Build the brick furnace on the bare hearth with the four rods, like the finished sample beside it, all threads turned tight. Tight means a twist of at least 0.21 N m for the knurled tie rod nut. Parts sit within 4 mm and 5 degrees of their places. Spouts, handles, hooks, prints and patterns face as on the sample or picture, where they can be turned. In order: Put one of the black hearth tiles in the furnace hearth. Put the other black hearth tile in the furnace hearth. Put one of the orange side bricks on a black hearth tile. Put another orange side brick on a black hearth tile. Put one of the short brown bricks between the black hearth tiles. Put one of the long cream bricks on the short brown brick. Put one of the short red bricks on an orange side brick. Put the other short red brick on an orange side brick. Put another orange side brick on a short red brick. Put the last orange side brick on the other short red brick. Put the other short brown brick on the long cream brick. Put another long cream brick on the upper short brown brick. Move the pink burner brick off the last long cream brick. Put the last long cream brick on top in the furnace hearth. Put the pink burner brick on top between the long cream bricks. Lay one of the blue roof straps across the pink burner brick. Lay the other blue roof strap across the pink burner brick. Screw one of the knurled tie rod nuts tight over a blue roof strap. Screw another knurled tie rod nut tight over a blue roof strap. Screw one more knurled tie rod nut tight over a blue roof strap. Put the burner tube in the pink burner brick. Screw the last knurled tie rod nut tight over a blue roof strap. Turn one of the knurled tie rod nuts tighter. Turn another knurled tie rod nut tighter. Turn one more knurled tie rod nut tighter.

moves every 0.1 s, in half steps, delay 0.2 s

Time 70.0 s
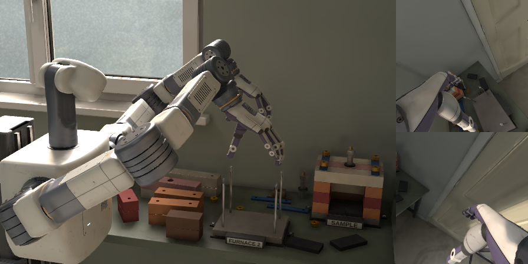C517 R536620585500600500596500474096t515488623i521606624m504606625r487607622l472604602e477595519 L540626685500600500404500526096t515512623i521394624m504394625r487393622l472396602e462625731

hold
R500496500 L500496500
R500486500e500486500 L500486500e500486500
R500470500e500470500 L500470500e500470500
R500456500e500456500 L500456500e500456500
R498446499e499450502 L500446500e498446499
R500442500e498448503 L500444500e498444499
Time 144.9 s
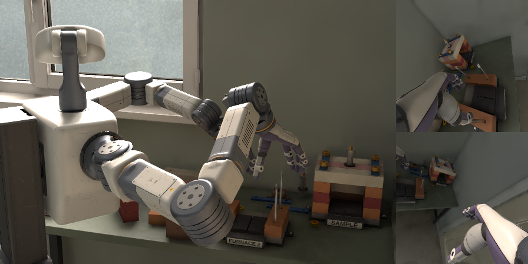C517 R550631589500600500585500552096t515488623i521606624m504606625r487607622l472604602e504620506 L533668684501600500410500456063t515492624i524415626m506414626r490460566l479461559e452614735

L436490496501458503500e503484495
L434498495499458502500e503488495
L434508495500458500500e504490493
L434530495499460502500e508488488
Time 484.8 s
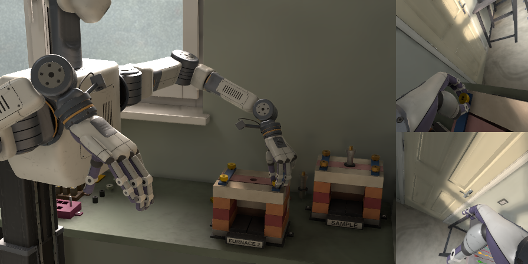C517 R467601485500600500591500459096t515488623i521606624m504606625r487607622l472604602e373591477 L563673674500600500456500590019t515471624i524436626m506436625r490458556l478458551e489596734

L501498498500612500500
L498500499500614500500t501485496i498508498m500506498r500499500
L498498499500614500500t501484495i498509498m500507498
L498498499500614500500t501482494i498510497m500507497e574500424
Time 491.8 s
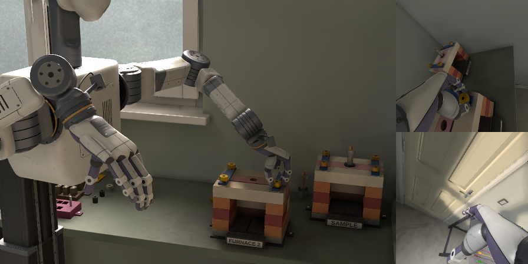C517 R467601485500600500591500459096t515488623i521606624m504606625r487607622l472604602e373591477 L563673674500600500407500464020t516471624i524435625m506436625r490459558l479459553e496596730

L501500498498582499500
L498500499499572502500t500487496i499507498m500507497r499499499
L500500500500570500500t500489497i499506498m500506498r500498499
L501500498500566500500
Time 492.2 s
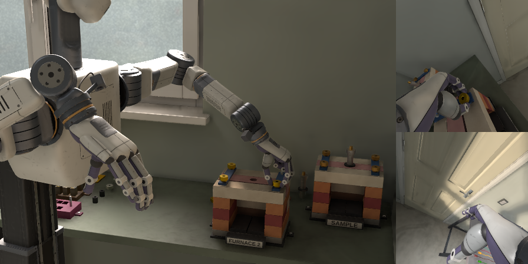C517 R467601485500600500591500459096t515488623i521606624m504606625r487607622l472604602e373591477 L563673674500600500402500522020t515470624i524436625m506436625r490458556l478458551e485596736

L500500500500564500500r500499500
L498500499500566500500i499505499
L498500499500570500500
L500500500500572500500t501489497
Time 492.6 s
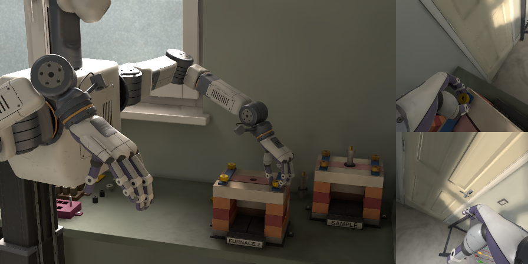C517 R467601485500600500591500459096t515488623i521606624m504606625r487607622l472604602e373591477 L563673674500600501426499568020t515471624i524436625m506436625r490457556l478458551e484596736

L499500497497580501500
Re499500502 L498500499497594501500e563494462
L498500499500606500500
L501498498501614498500t501487497i499506499
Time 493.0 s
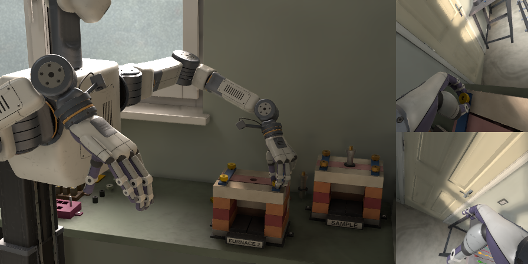C517 R467601485500600500591500459096t515488623i521606624m504606625r487607622l472604602e373591477 L563673674500600500468500595020t515471624i524436625m506436625r490457556l478458551e491596733

L499500497500612500500t501488497i499505498
L498498499500614500500e583502425
L498500499502612501500t500486496i499506498
L498498499502612501500t501484495i499507498m500506497
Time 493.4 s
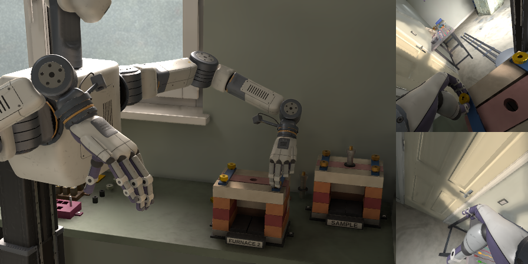C517 R467601485500600500591500459096t515488623i521606624m504606625r487607622l472604602e373591477 L563673674501600499540500591020t515472624i523436625m506436625r490457556l478458551e506596722

L498498499502612501500t501483495m499507497e551498433
L498498499502612501500
L498498499503604499500e532486454
L498498499501580498500t500483495
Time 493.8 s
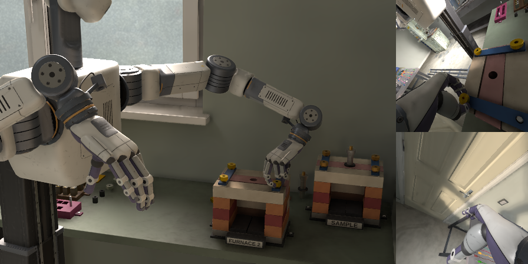C517 R467601485500600500591500459096t515488623i521606624m504606625r487607622l472604602e373591477 L563673674500600499593501537020t516472624i523436625m506437625r490457556l478458551e519596708

L500498500501554498500
L499498502500528500500
hold
Lt498483495
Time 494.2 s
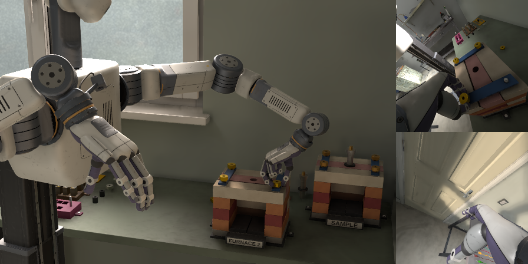C517 R467601485500600500591500459096t515488623i521606624m504606625r487607622l472604602e373591477 L563673674500600499598500482020t517471624i523436625m505437625r490457556l478458551e523594702

L498498499
Lt498485495m501505498
L498498499501498498500t499493498i500503499m500502499
L498498499501494498500t501500500i500499500m500499500
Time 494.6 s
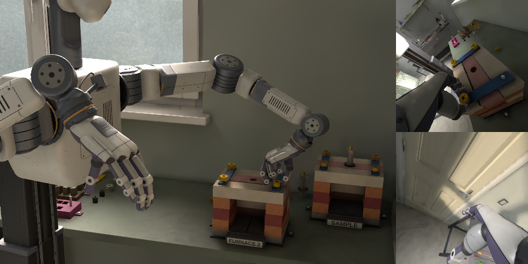C517 R467601485500600500591500459096t515488623i521606624m504606625r487607622l472604602e373591477 L563673674499600499597500477020t516471624i523436625m505437625r490457556l478458551e523594701

L500498500500480500500t501503500i500497500m499498500
L500498500500462500500t500504500i500496500m500496500
L499500502500434500500t499511500i500489500m500489500r500501502l500501501e489504521
L499502502500410500500t499509500i500491500r500502506l501502505
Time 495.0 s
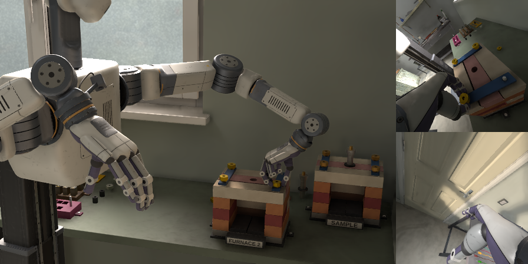C517 R467601485500600500591500459096t515488623i521606624m504606625r487607622l472604602e373591477 L563673674500600500598500481022t517473624i524435625m505436625r490457556l478458551e523594702

L501500503500394500500t499506500m501493500r500501504l500501503
L499500502500392500500m501497500r500502506l501502503e455502561
L499500502498392499500r500501505l500501504
L500500500498390499500l501501504
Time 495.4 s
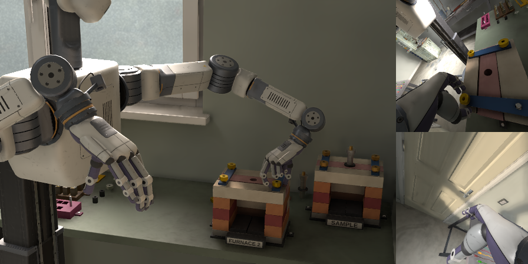C517 R467601485500600500591500459096t515488623i521606624m504606625r487607622l472604602e373591477 L563673674500600500592500539043t516483624i524424625m506425625r490458560l478460555e519596708

L500500500498390499500
L498500499498390499500r500500501
L497500501498390499500l500500501
L500498500498390499500
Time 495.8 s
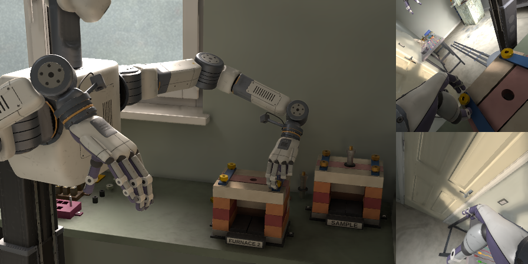C517 R467601485500600500591500459096t515488623i521606624m504606625r487607622l472604602e373591477 L563673674500600500541500591044t515483624i524424625m506424625r490459565l479461559e507596721

L500498500501400498500
L498500499501414498500
L499500497499424497500
L501500498498428499500
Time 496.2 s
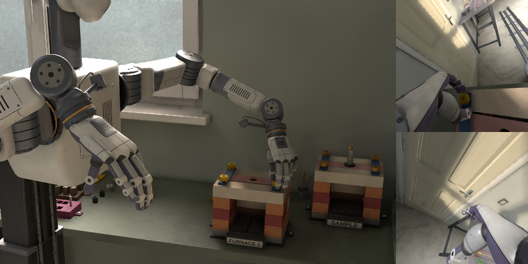C517 R467601485500600500591500459096t515488623i521606624m504606625r487607622l472604602e373591477 L563673674499600500469499595044t515483624i524424625m506424625r490460566l478461559e492596733

L501498498498430499500
L498498499500434500500e484504506
L498500499500436500500
L501500498500432500500
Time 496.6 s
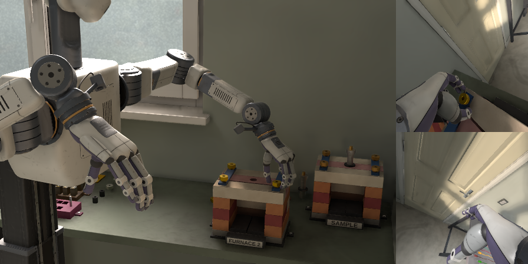C517 R467601485500600500591500459096t515488623i521606624m504606625r487607622l472604602e373591477 L563673674500600500427500568044t515483624i524424625m506424625r490460566l478461559e484596736

L503500499500430500500
L503500499501432498500
L503498499499440497500
L502494501498454499500
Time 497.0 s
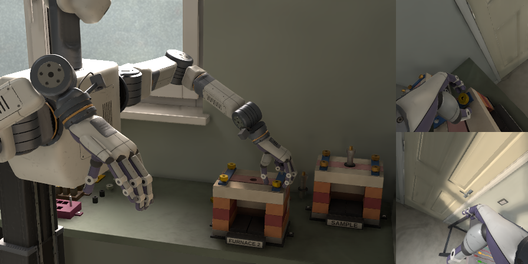C517 R467601485500600500591500459096t515488623i521606624m504606625r487607622l472604602e373592476 L563673674499600500404499529044t515483624i524424625m506424625r490460566l478461559e484596736

L502480504500474500500
L504466512500486500500
L514462530496484499500
L520468549491476499500
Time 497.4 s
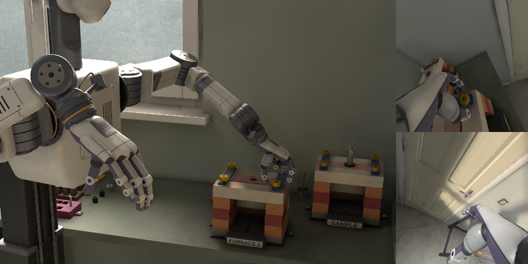C517 R467601485500600500591500459096t515488623i521606624m504606625r487607622l472604602e373592476 L563671674500600500400500497044t515483624i524424625m506424625r490460566l478461559e488596735

L527476565489468498500
Re500498500 L528486574488464497500e473506511
L530494575488464497500e478506507
L531500573489464495500e483508503
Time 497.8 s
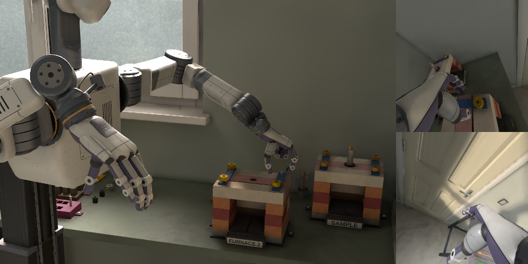C517 R467601485500600500591500459096t515488623i521606624m504606625r487607622l472604602e373592477 L567665682502600495402501481044t515483624i524424625m506424625r490460566l478461559e483596737

L529510572490464493500
L530516575491462492500
L528522574491462492500
L529524572492464490500
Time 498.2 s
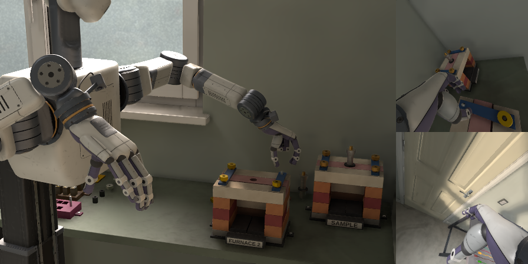C517 R467601485500600500591500459096t515488623i521606624m504606625r487607622l472604602e373591477 L573664697507599488409501458044t515483624i524424625m506424625r490460566l478461559e480597738

L529526572492464490500
L529526572490462489500
L529526572490462489500
L528526571492464490500
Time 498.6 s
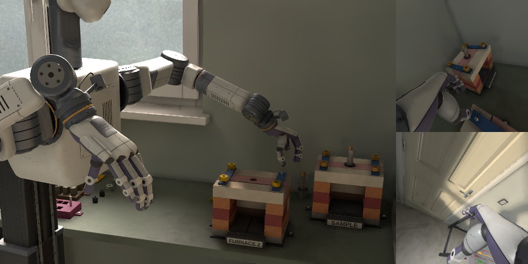C517 R467601485500600500591500459096t515488623i521606624m504606625r487607622l472604602e373591477 L579669711516597485423503436044t515483624i524424625m506424625r490460566l478461559e481597738

L529528572492464490500
L528526571492464490500
L528526571492464490500
L528526571492462490500
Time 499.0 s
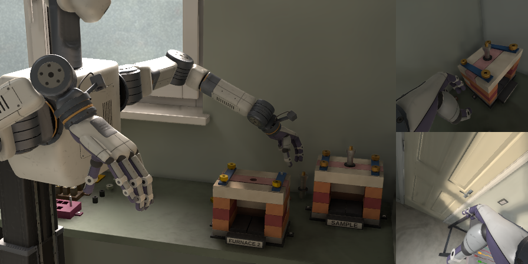C517 R467601485500600500591500459096t515488623i521606624m504606625r487607622l472604602e373591477 L585674726527595484443503418044t515483624i524424625m506424625r490460566l478461559e485596736

L529528569495462489500
L531530570495462489500
L529534569496464488500
L529534569498464489500
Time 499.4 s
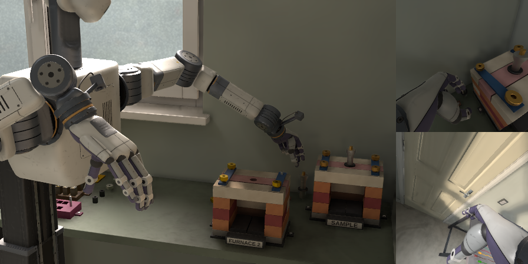C517 R467601485500600500591500459096t515488623i521606624m504606625r487607622l472604602e373591477 L591680740538592487466501406044t515483624i524424625m506424625r490460566l478461559e492597732

L528532564498466489500
L525532557499468490500
L515532536500480493500
L507528519501490496500
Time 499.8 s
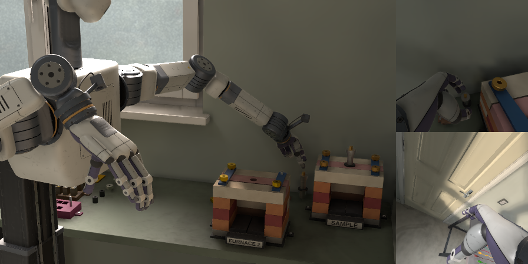C517 R467601485500600500591500459096t515488623i521606624m504606625r487607622l472604602e373591477 L598686754547588495490500401044t515483624i524424625m506424625r490460566l478461559e503600725

L501516506501496498500
hold
hold
hold
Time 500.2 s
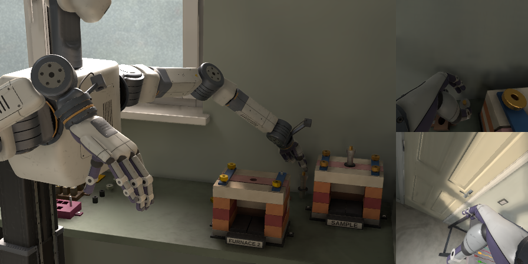C517 R467601485500600500591500459096t515488623i521606624m504606625r487607622l472604602e373591477 L600691759550586500500500400044t515483624i524424625m506424625r490460566l478461559e508605720

L500516500
L502530501499500502500
L502536501
L500532500
